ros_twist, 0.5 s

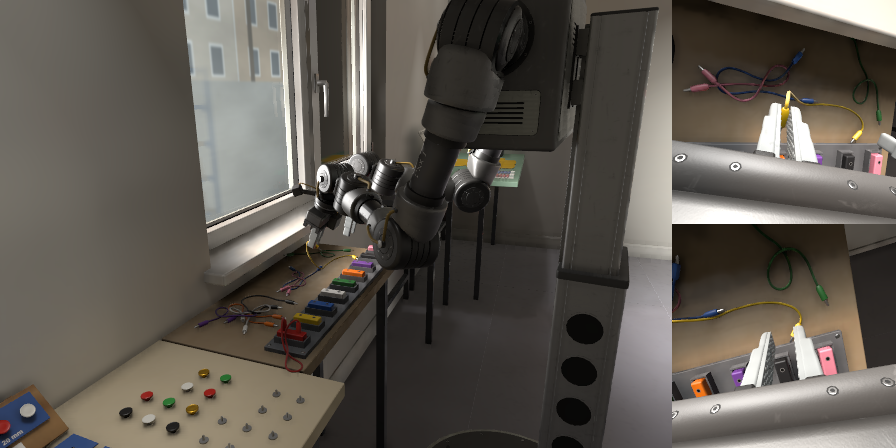R 529 -161 836, 26 -2 -96, 7 -100 4, 22. L 535 23 852, 44 -16 -88, 1 -98 18, 9. Base. Camera -120 1011 1235, 49 -83 -27, -86 -50 -2

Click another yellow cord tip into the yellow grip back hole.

right_twist: {linear: {x: -0.003, y: -0.014, z: -0.059}, angular: {x: 0.13, y: 0.31, z: -0.64}}
right_gripper: {position: 0.022}
left_twist: {linear: {x: 0.000, y: 0.000, z: 0.000}, angular: {x: 0.00, y: 0.00, z: 0.00}}
left_gripper: {position: 0.000}
cmd_vel: {linear: {x: 0.000, y: 0.000}, angular: {z: 0.000}}
